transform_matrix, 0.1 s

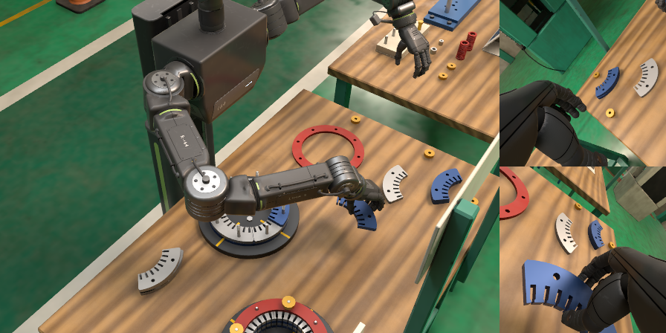R 556 -50 101, 1 -1 -100, 36 93 -1, 39, tips 13 14 105, 18 66 105, 3 65 105, -11 63 102, -23 70 92. L 452 356 238, 0 0 -100, -95 30 -1, 58, tips 12 -4 105, 18 -74 105, 3 -74 105, -11 -75 102, -22 -73 92. Base. Camera 884 -911 1172, -43 54 -72, 79 61 -1
right matrix: -0.933 0.361 0.010 0.556 0.361 0.933 -0.010 -0.050 -0.013 -0.005 -1.000 0.101; gripper: 0.039; thumb: 0.013 0.014 0.105; index: 0.018 0.066 0.105; middle: 0.003 0.065 0.105; ring: -0.011 0.063 0.102; little: -0.023 0.070 0.092
left matrix: -0.298 -0.955 0.005 0.452 -0.955 0.298 -0.002 0.356 0.000 -0.005 -1.000 0.238; gripper: 0.058; thumb: 0.012 -0.004 0.105; index: 0.018 -0.074 0.105; middle: 0.003 -0.074 0.105; ring: -0.011 -0.075 0.102; little: -0.022 -0.073 0.092
base: 0.000 0.000 0.000

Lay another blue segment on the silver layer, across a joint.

right matrix: -0.729 0.684 0.005 0.545 0.684 0.729 -0.003 -0.069 -0.005 0.001 -1.000 0.110; gripper: 0.024; thumb: 0.015 0.041 0.097; index: 0.017 0.050 0.102; middle: 0.004 0.057 0.103; ring: -0.011 0.060 0.101
left matrix: -0.298 -0.955 0.005 0.453 -0.955 0.298 -0.001 0.356 0.000 -0.005 -1.000 0.238; little: -0.023 -0.076 0.091
